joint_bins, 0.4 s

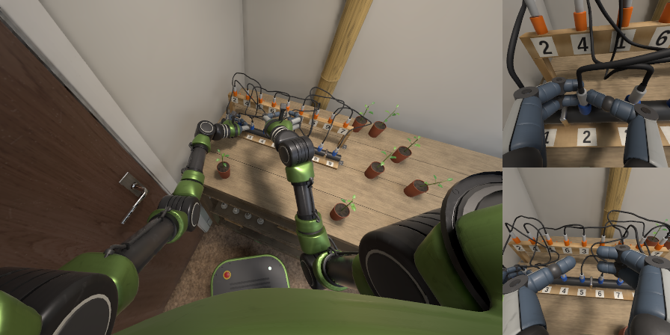R joints -9 -2 133 8 -58 92, 604 -200 1107, 85 -42 -31, -41 -91 8, 27, tips 0 -23 130, 12 22 130, -12 22 130. L joints -12 30 60 66 -63 18, 777 -53 933, 82 -46 -34, -53 -83 -16, 3, tips 0 7 124, 12 -12 131, -12 -14 130. Torso joints 620. Base. Camera 96 -9 1610, 51 -7 -86, -13 -99 0

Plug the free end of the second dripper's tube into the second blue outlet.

128 127 129 127 128 128 55 128 128 128 128 128 128 128 128 128 129 123 144 124 125 135 0 128 128 128 128 128 128 128 128 128 128 128 128 128
